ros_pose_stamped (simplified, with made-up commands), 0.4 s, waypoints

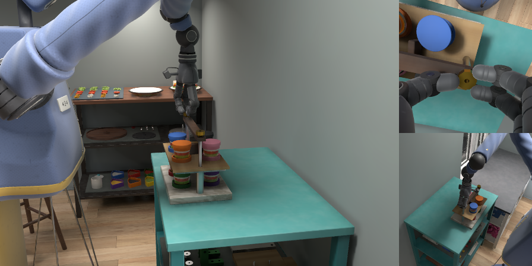R 538 60 213, -1 0 -100, -26 97 0, 15, tips 0 -20 158, 15 18 160, -15 18 160. Base. Camera 454 -1282 530, 9 96 -27, 100 -9 0
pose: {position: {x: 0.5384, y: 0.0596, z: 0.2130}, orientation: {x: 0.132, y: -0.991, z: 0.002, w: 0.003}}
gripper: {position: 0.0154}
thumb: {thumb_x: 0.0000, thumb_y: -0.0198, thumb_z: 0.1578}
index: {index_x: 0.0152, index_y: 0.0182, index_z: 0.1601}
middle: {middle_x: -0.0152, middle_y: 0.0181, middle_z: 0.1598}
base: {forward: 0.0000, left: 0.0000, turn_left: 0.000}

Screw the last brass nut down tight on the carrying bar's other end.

pose: {position: {x: 0.5370, y: 0.0590, z: 0.2120}, orientation: {x: -0.257, y: -0.966, z: -0.002, w: 0.004}}
gripper: {position: 0.0010}
thumb: {thumb_x: 0.0000, thumb_y: -0.0133, thumb_z: 0.1549}
index: {index_x: 0.0152, index_y: 0.0113, index_z: 0.1565}
middle: {middle_x: -0.0152, middle_y: 0.0120, middle_z: 0.1572}
base: {forward: 0.0001, left: 0.0000, turn_left: 0.000}
